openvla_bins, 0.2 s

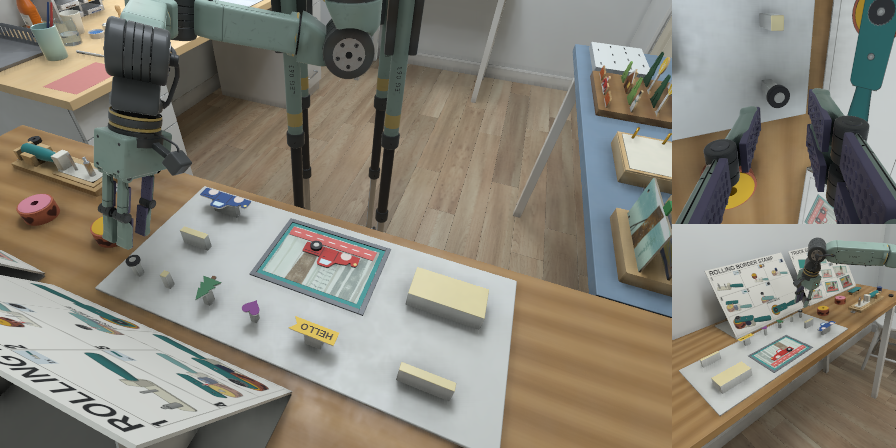R -304 6 574, -25 89 39, -33 30 -89, 33. Base. Camera 496, 2 -72 -69

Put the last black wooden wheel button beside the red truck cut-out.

124 138 130 151 139 117 70 128 128 128
